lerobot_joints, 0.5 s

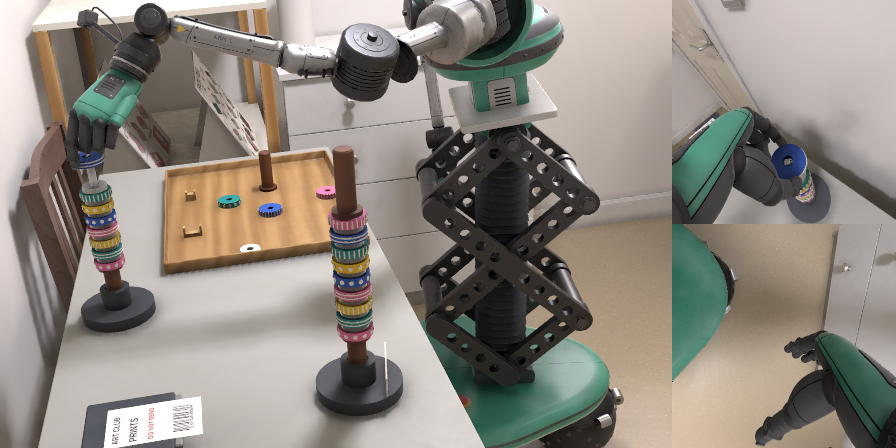R joints 37 68 -121 99 -158 35 -73, 7 -357 518, -69 16 -70, 60 -42 -68, 96, tips 15 -12 123, 21 106 124, 4 106 125, -13 107 122, -28 104 102. L joints 86 50 -53 54 39 -76 75, 683 535 1043, 34 -13 -93, -34 -94 0, 27, tips 15 -18 124, 15 -74 125, 6 -45 65, -10 -43 58, -22 -41 52. Torso joints 239. Base. Camera 243 1763 1460, 5 -91 -41, -100 -2 -7
{"right_j1.pos": 36.7, "right_j2.pos": 67.9, "right_j3.pos": -121.2, "right_j4.pos": 98.7, "right_j5.pos": -158.0, "right_j6.pos": 34.8, "right_j7.pos": -72.7, "right_grip.pos": 100, "right_thumb_x.pos": 15.0, "right_thumb_y.pos": -12.1, "right_thumb_z.pos": 123.1, "right_index_x.pos": 21.1, "right_index_y.pos": 105.7, "right_index_z.pos": 124.2, "right_middle_x.pos": 4.0, "right_middle_y.pos": 106.3, "right_middle_z.pos": 125.3, "right_ring_x.pos": -12.5, "right_ring_y.pos": 106.7, "right_ring_z.pos": 121.6, "right_little_x.pos": -28.1, "right_little_y.pos": 104.4, "right_little_z.pos": 102.2, "left_j1.pos": 85.7, "left_j2.pos": 50.0, "left_j3.pos": -53.0, "left_j4.pos": 54.3, "left_j5.pos": 39.2, "left_j6.pos": -75.6, "left_j7.pos": 74.6, "left_grip.pos": 28, "left_thumb_x.pos": 14.9, "left_thumb_y.pos": -17.6, "left_thumb_z.pos": 124.1, "left_index_x.pos": 14.6, "left_index_y.pos": -73.7, "left_index_z.pos": 125.3, "left_middle_x.pos": 6.5, "left_middle_y.pos": -44.7, "left_middle_z.pos": 65.1, "left_ring_x.pos": -10.3, "left_ring_y.pos": -42.5, "left_ring_z.pos": 57.8, "left_little_x.pos": -22.1, "left_little_y.pos": -41.5, "left_little_z.pos": 52.1, "t1.pos": 239.4, "forward.pos": 0.0, "left.pos": 0.0, "turn_left.pos": 0.0}

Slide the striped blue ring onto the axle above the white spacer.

{"right_j1.pos": 36.7, "right_j2.pos": 67.9, "right_j3.pos": -121.3, "right_j4.pos": 98.7, "right_j5.pos": -157.9, "right_j6.pos": 34.8, "right_j7.pos": -72.7, "right_grip.pos": 100, "right_thumb_x.pos": 14.9, "right_thumb_y.pos": -12.0, "right_thumb_z.pos": 123.1, "right_index_x.pos": 21.1, "right_index_y.pos": 105.6, "right_index_z.pos": 124.3, "right_middle_x.pos": 3.9, "right_middle_y.pos": 106.3, "right_middle_z.pos": 125.3, "right_ring_x.pos": -12.6, "right_ring_y.pos": 106.7, "right_ring_z.pos": 121.6, "right_little_x.pos": -28.2, "right_little_y.pos": 104.3, "right_little_z.pos": 102.2, "left_j1.pos": 80.7, "left_j2.pos": 51.0, "left_j3.pos": -52.7, "left_j4.pos": 56.0, "left_j5.pos": 38.9, "left_j6.pos": -72.3, "left_j7.pos": 77.2, "left_grip.pos": 12, "left_thumb_x.pos": 15.8, "left_thumb_y.pos": -25.5, "left_thumb_z.pos": 123.2, "left_index_x.pos": 15.4, "left_index_y.pos": -66.0, "left_index_z.pos": 124.2, "left_middle_x.pos": 6.5, "left_middle_y.pos": -44.7, "left_middle_z.pos": 65.0, "left_ring_x.pos": -10.4, "left_ring_y.pos": -42.6, "left_ring_z.pos": 57.7, "left_little_x.pos": -21.7, "left_little_y.pos": -41.5, "left_little_z.pos": 52.0, "t1.pos": 239.4, "forward.pos": -0.1, "left.pos": 0.0, "turn_left.pos": 0.0}
